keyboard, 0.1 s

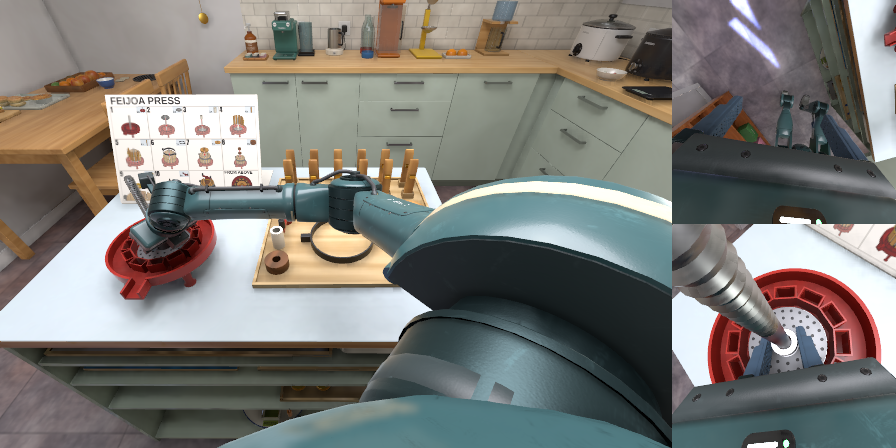R -385 440 453, -55 75 37, 56 0 83, 34. L -438 173 -9, 0 100 0, 65 0 76, 110. Base. Head -50 41. Camera 514, 0 66 75, 100 0 0

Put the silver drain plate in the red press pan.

R> z15
